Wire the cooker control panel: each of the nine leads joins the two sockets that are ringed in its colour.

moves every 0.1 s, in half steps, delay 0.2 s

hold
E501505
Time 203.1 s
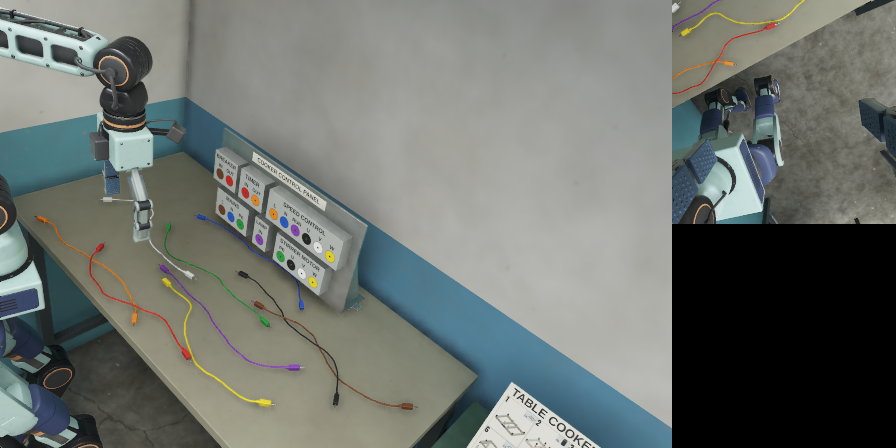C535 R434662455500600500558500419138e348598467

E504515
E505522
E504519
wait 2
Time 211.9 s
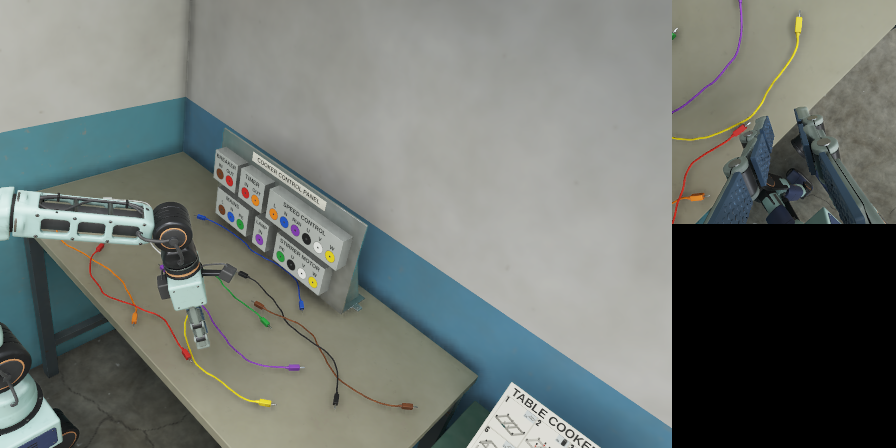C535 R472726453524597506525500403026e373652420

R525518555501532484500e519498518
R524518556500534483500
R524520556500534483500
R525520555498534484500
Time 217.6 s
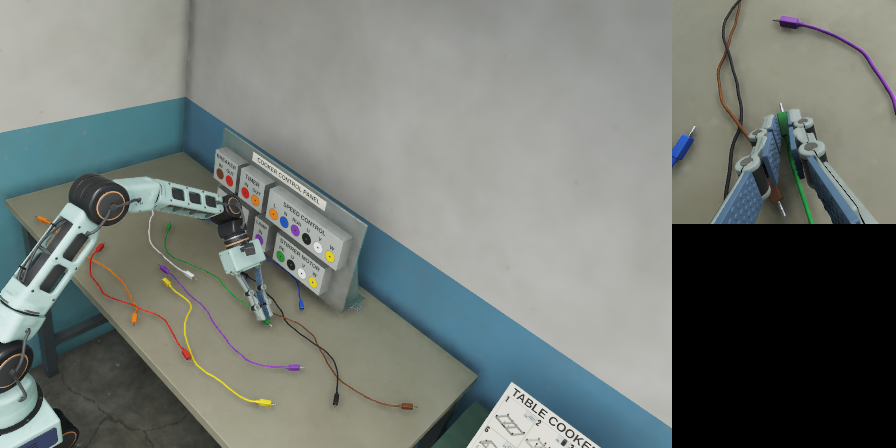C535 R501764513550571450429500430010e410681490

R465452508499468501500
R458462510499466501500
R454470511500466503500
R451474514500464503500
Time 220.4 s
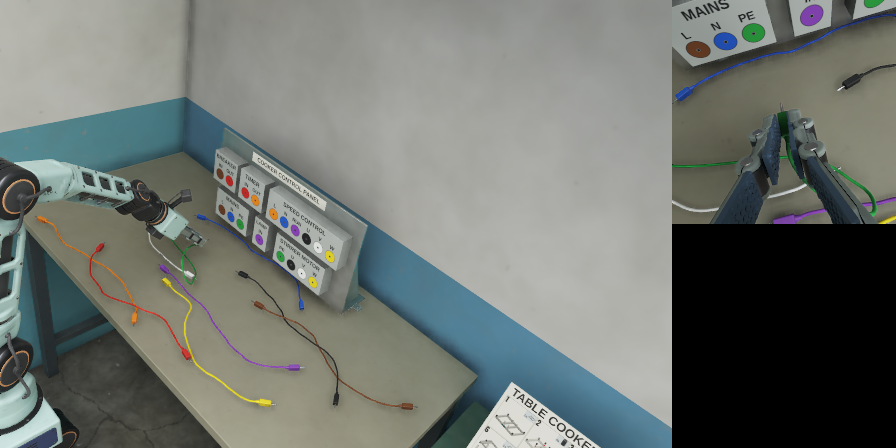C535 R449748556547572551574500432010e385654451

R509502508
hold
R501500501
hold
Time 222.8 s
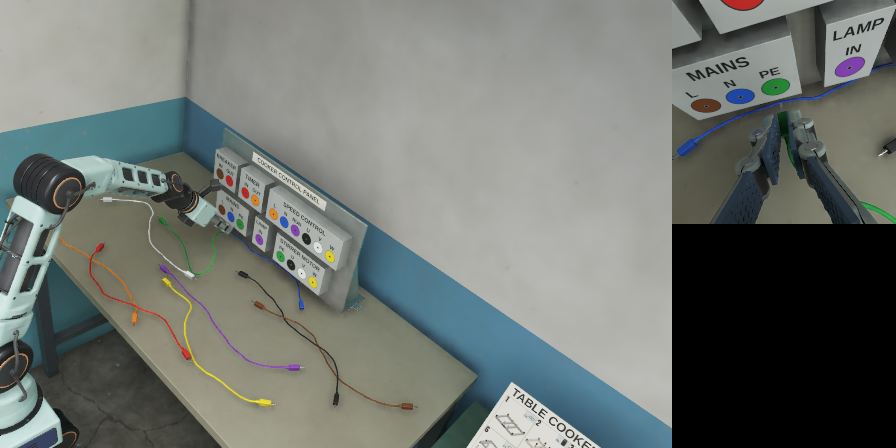C535 R464750577548571552574500432010e396662469

R512500514
R512500514
R512498514
R512500511
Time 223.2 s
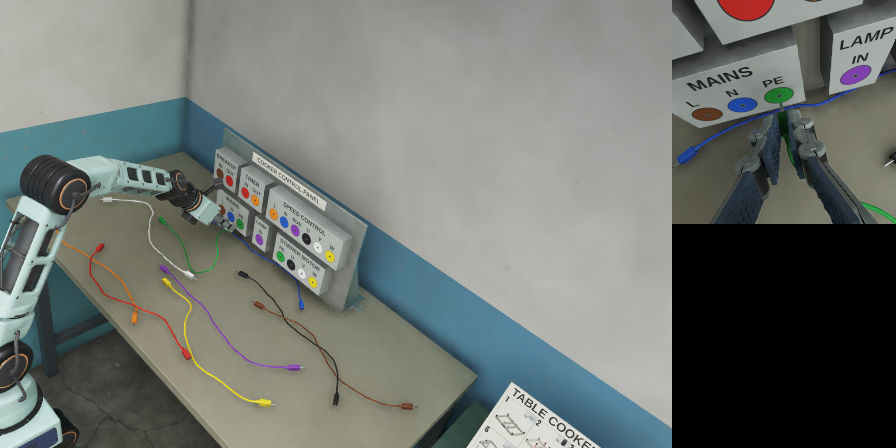C535 R466750580548571552574500432010e398664471

R512498511
hold
hold
hold
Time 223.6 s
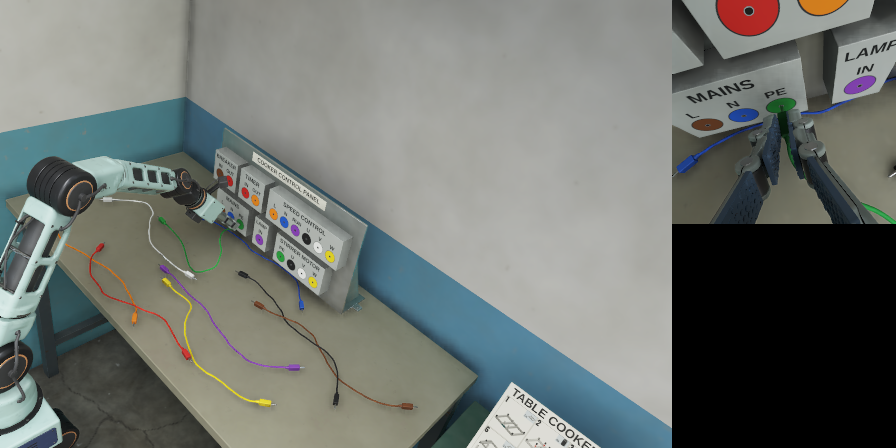C535 R468750582548571552574500432010e400665473

R509500511
R515502517501500499500
R519502521503500497500
R522504523506498497500
R517504519
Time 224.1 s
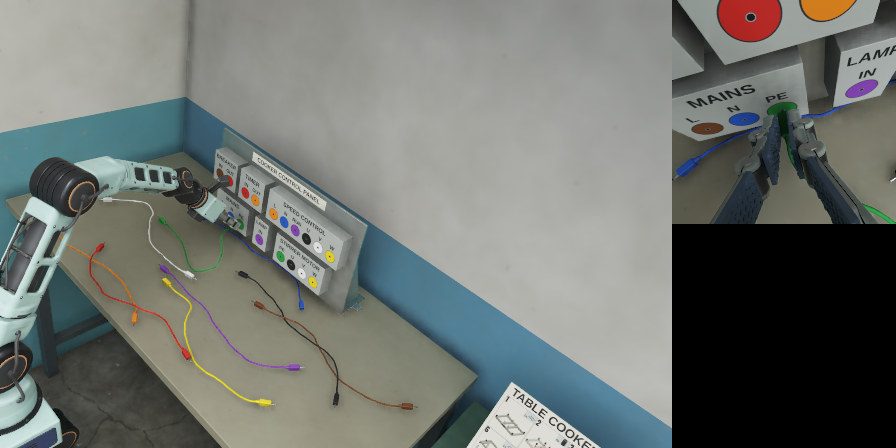C535 R469750583548571551573500432010e401666474

hold
R516502518504500496500
hold
hold
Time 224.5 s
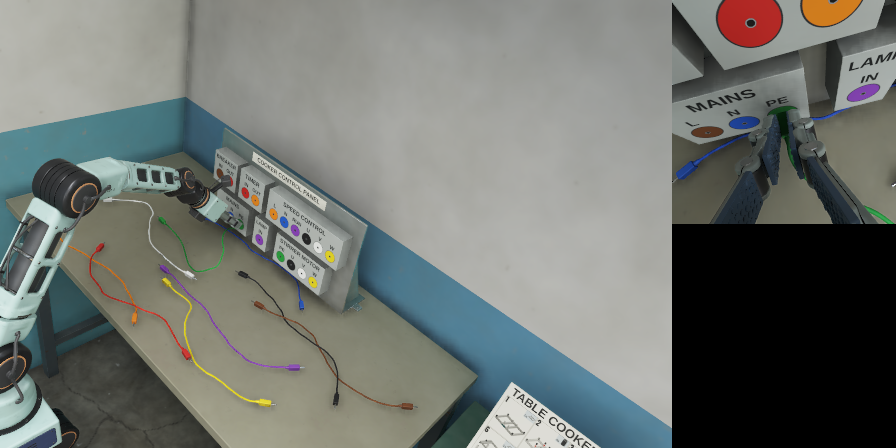C535 R469750583547571552574500433010e402667475

R509502511504500498500
R502502504503500500516
R501502501
hold
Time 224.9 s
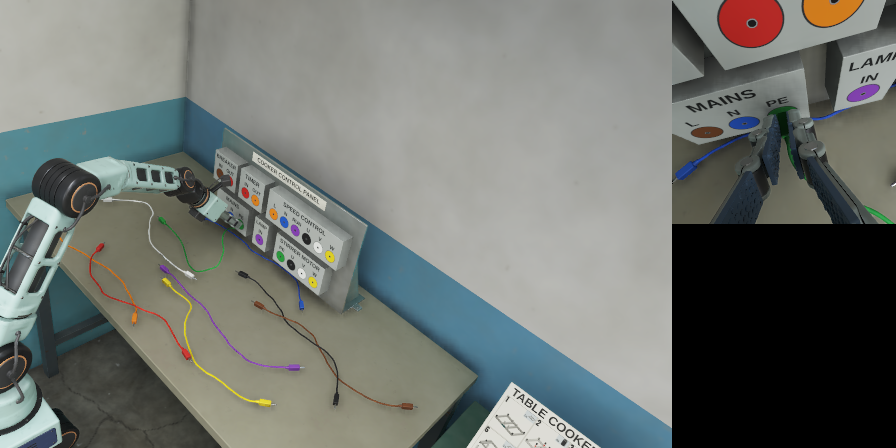C535 R470750584548571552574500432010e401666475

hold
hold
hold
R493490493
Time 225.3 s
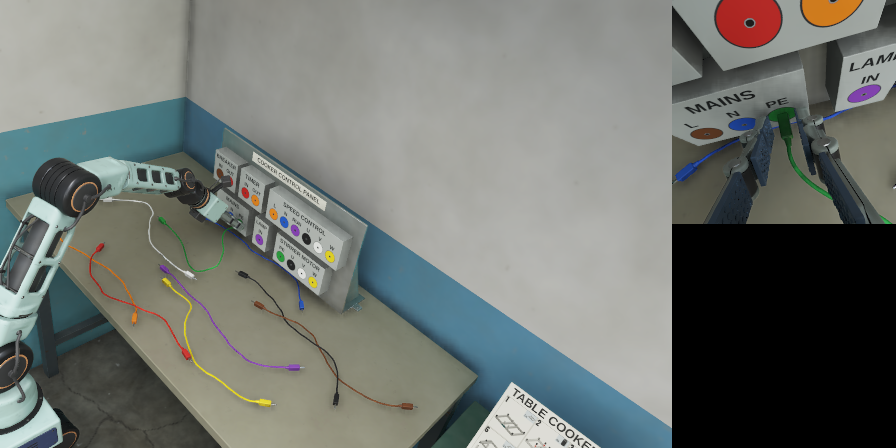C535 R470750584548571552574500432026e401666475

R484480485499500501500
R469468468496498504500
R459462453490492507500
R464468457486482512500
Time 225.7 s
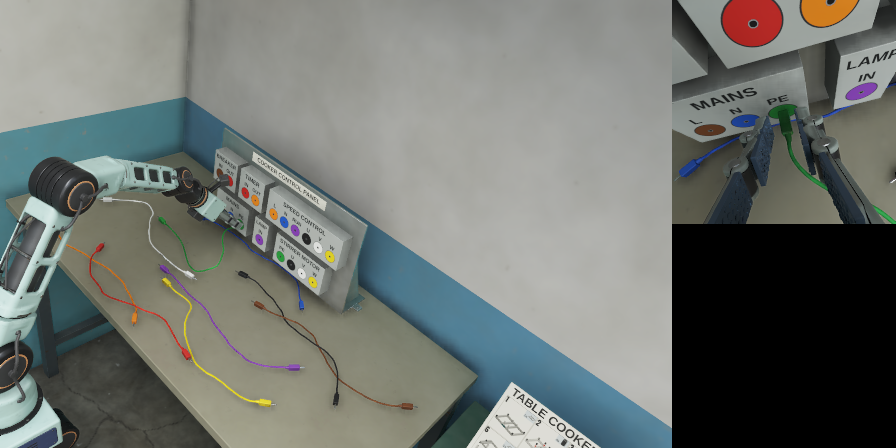C535 R468748582548571552574500433026e400665473

R472482468482474513506
R475492474482468513500
R474494475483466512500
R477496472483468512500
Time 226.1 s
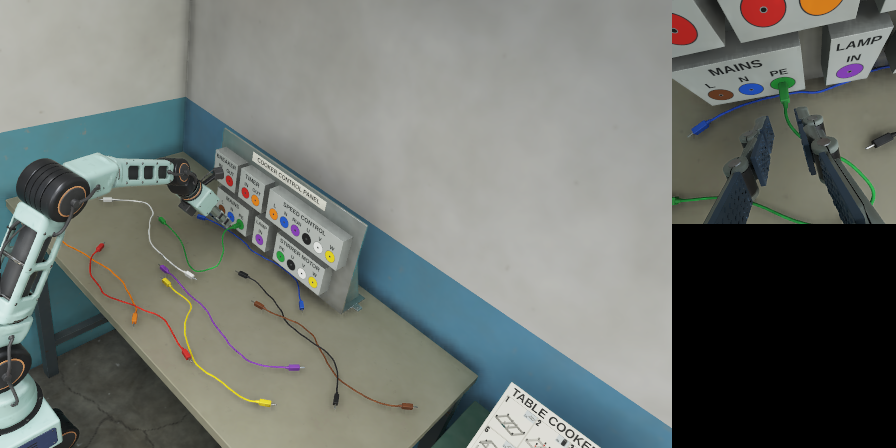C535 R461742573537579550581499441026e401660462

R479498469483466509500
R493500463490464504500
R506504459497464503500
R520506458504464501500
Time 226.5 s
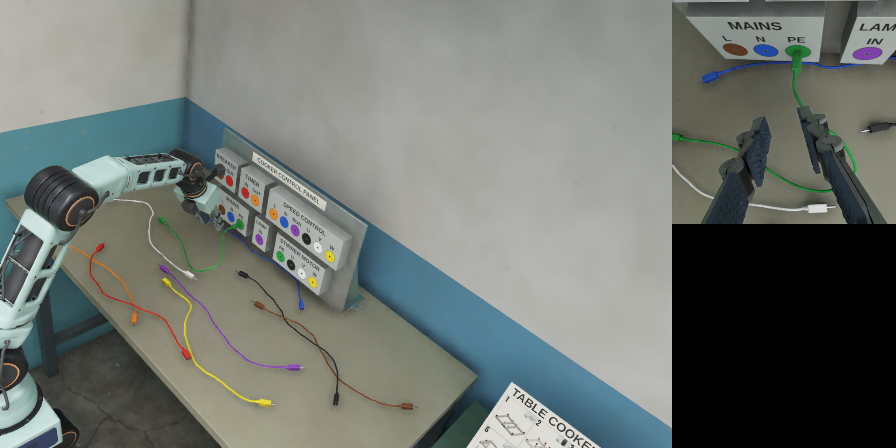C535 R455741567519587546593500463032e406660457

R530508465510464498500
R537510469513464498500
R538510475511464500500
R542508476513464501500e573532464
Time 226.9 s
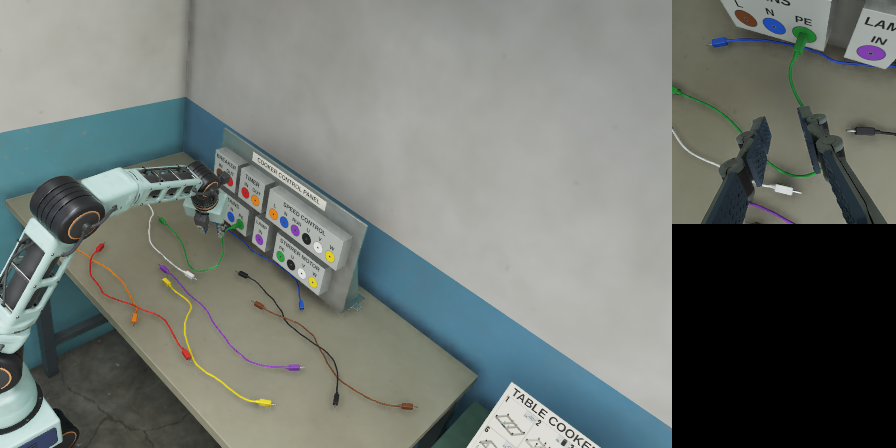C535 R459742559505586552599500490032e412661449

R542508479516464501500
R545508479516464501500
R542510482514464502500
R542510485513466504500
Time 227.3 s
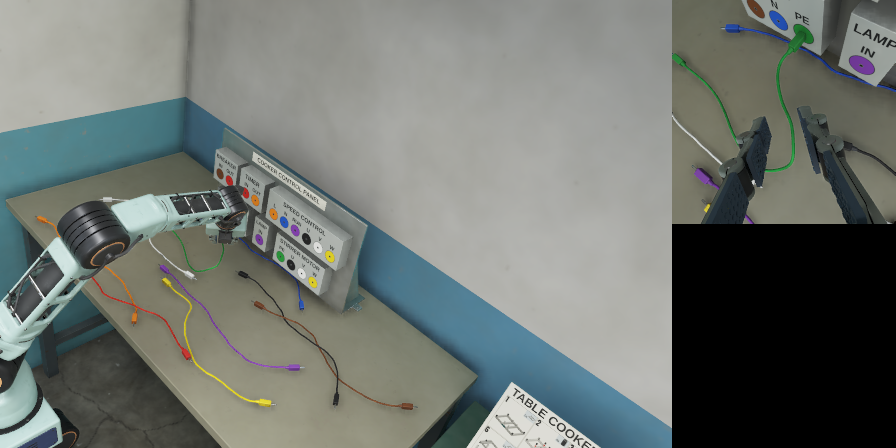C535 R468744554490580559599500517032e426667442

R543510483511464505500
R545512485509464505500
R543512486507466504500
R536510488504470501500
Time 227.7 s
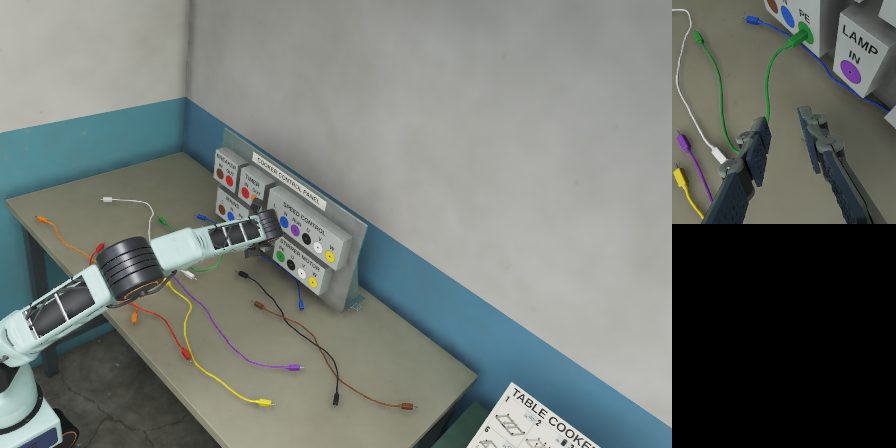C535 R477745550471573561590500543032e443680439

R529506489501476501500
R525506494500482500500
R521506492499490499500
R515504495500494500500
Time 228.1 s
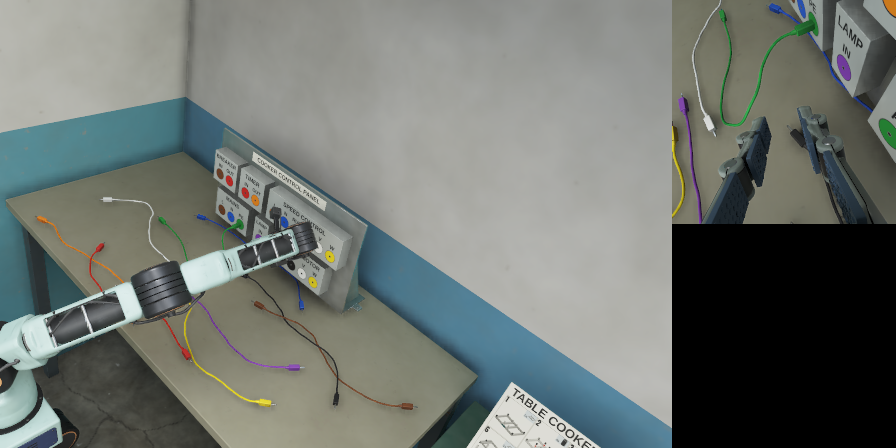C535 R486747547456570555578500562032e453696447

R511502497
R507502498
hold
hold
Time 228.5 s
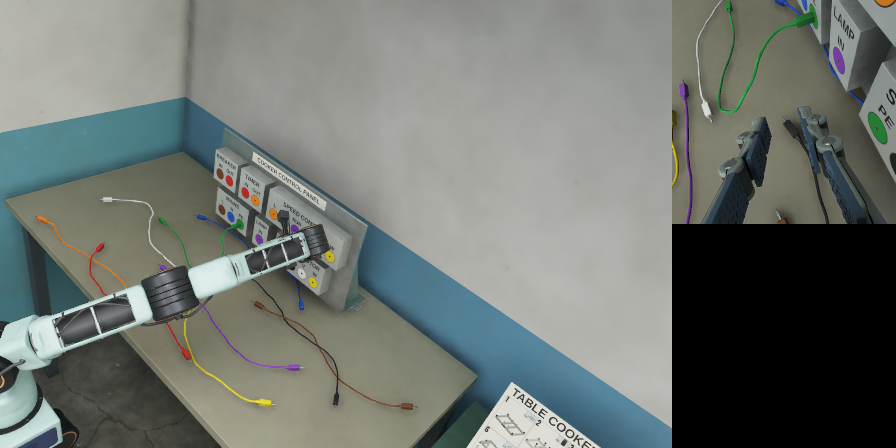C535 R489748546452570553574500567032e456702452

hold
R499508504
R493522510
R485542519500498500500
R481554523
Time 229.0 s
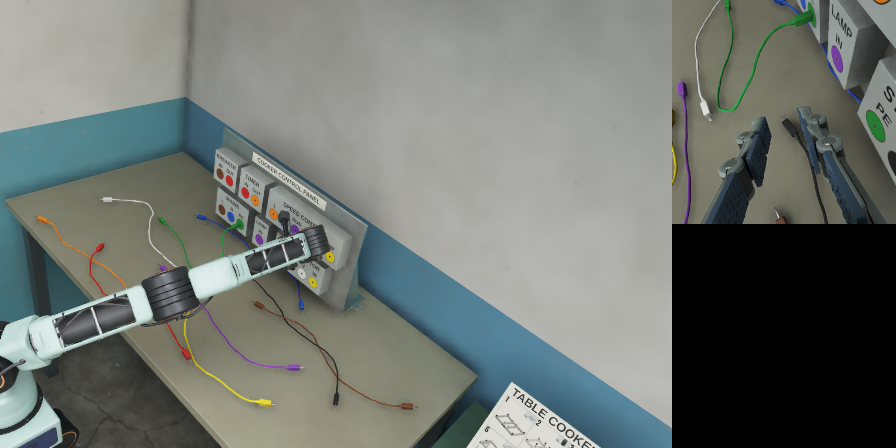C535 R490749546453570553574500567032e456703452

R485558522
R489550514
R496538507499498499500
R499526501
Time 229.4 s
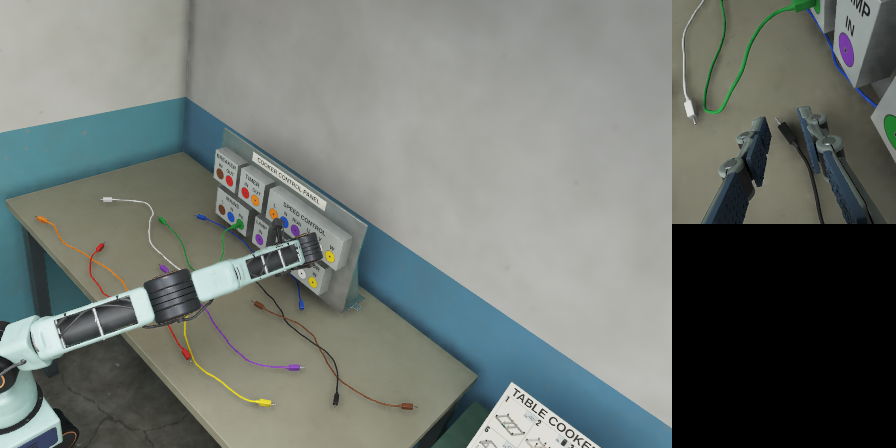C535 R486759550452570552574500568032e457705453

R500516500500500500500
R500510500
R500506500
hold
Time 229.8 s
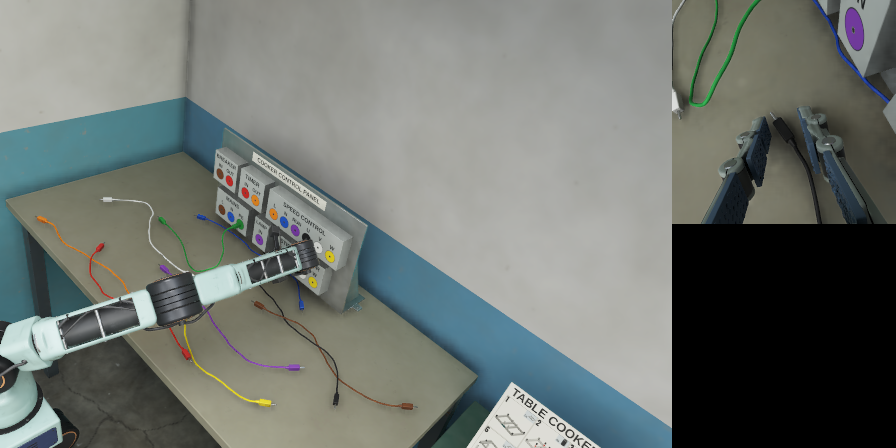C535 R486766551452571552573500568032e457707453

R500502500
hold
hold
hold
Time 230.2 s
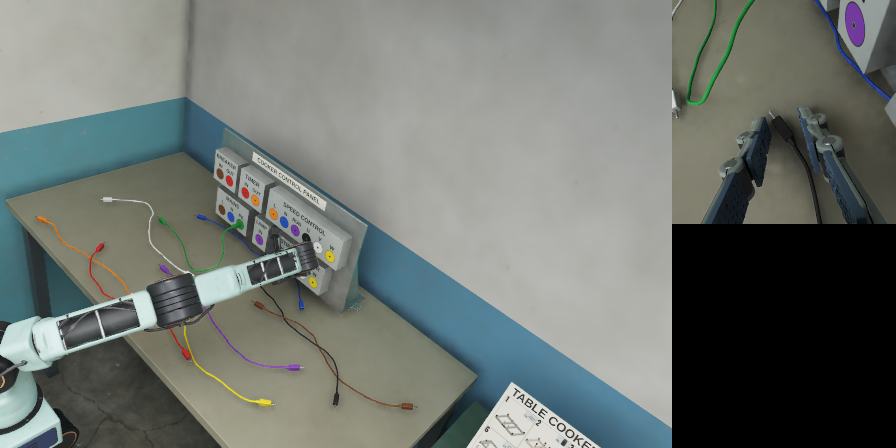C535 R486767551452571552573500568032e458707453

R500498500500500500468
hold
R500500500
hold
hold
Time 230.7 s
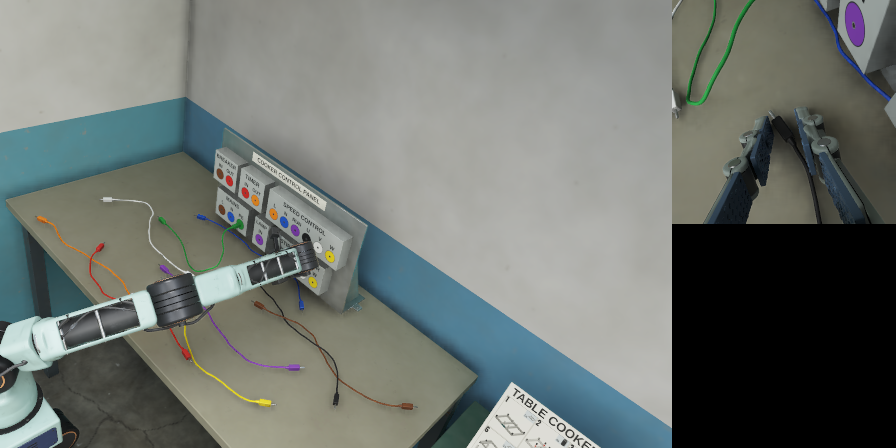C535 R486767551452571552573500568021e458707453

hold
hold
hold
hold
